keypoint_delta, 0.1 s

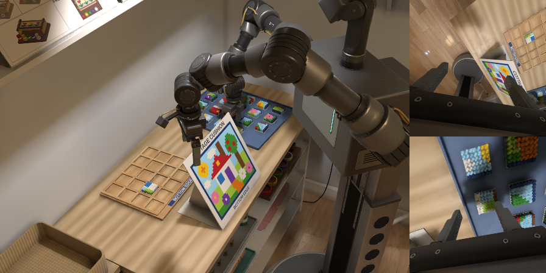R 88 1263 1714, 0 100 1, 60 -1 80, 65. L -68 895 1090, 0 100 0, -29 0 96, 110. Base. Camera 1330, -2 61 79, 100 3 0

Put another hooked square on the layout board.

R515508514500500498502501497 L499500500 B500500500
